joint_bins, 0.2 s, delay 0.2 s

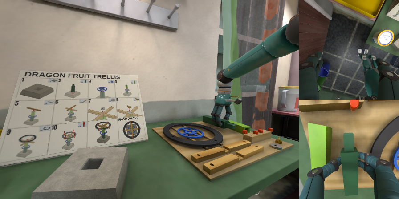R joints 84 96 -108 55 -55 68 76, 368 -711 54, 1 0 -100, 32 95 1, 30, tips 0 -23 145, 12 25 146, -12 25 146. L joints -26 147 47 51 -48 111 -87, 443 417 430, 0 0 -100, 0 -100 0, 126, tips 0 75 145, 12 -74 147, -12 -74 147. Torso joints 472. Base. Head -40 6. Camera 179 -60 231, 76 -64 -11, -64 -76 0

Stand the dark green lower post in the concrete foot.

133 141 134 153 135 126 159 31 128 128 128 128 128 128 128 128 128 128 128 128 128 128 128 128 255 128 128 128 128 128 128 128 128 128 128 128 128 128 128 128
